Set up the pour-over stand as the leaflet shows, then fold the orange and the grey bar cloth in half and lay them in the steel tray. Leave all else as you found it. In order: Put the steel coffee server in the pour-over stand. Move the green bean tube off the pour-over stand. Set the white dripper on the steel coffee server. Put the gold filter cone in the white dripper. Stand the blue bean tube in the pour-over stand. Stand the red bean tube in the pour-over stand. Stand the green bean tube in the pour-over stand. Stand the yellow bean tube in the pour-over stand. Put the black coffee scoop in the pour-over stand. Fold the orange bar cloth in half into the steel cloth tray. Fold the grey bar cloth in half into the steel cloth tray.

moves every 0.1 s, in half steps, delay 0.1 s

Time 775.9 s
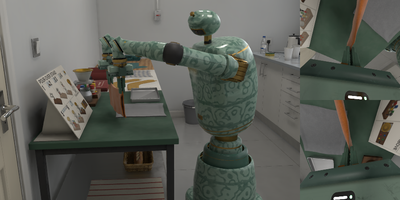C514 R443581660501600499408501461004e484542717 L464581609501600500592499539004e523532564

R453492544501486502500 L476494555500488503500
R472496526501492502500 L485498533501492502500
R487496509501496502500 L493498515
hold
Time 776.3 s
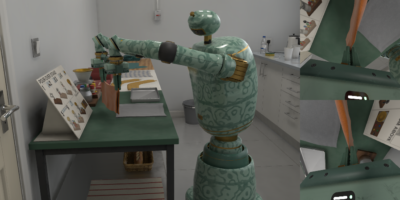C514 R434580668501600500412501453004e484543717 L459581619500600500589500546004e519533579

hold
hold
hold
hold
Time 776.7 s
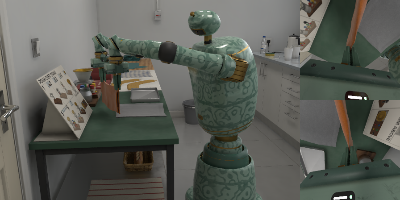C514 R434579669501600500412501453004e484543717 L459580620500600500589500546004e519533580

R503498498
hold
hold
hold
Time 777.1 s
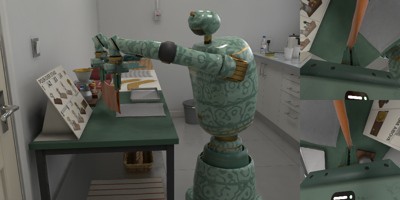C514 R434579668501600500412501453004e484543717 L459580620500600500589500546004e519533580

hold
hold
B499499498
B497494489
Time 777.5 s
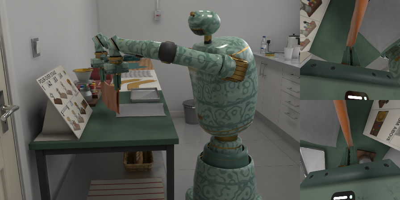C514 R434579668501600500412501453004e484543717 L459580620500600500589500546004e519533580

B493487474
R503498508498498501500 B488479458
B484472445
R504498505 B481467436
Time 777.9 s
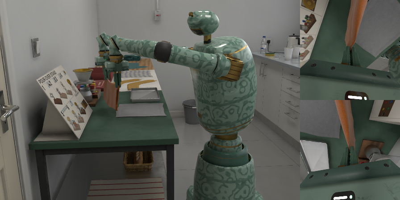C514 R437579690500600500408501461004e490543731 L457581640500600500593500538004e515533592

B479465430
B478465429
R502498499500502500500 B479466432
B483470440
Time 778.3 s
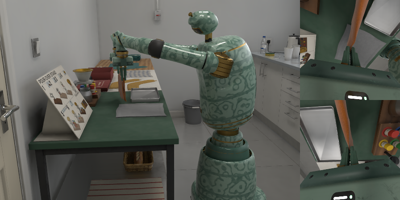C514 R453580739500600500402500479004e512543767 L462581686500600500598500519004e509533626

R502498496 B486476451
B490483467
B495491484
hold
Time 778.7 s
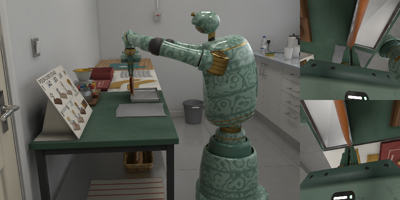C514 R467579768500600499400500492004e532543791 L470580713500600499600500506004e509533651

hold
hold
hold
hold
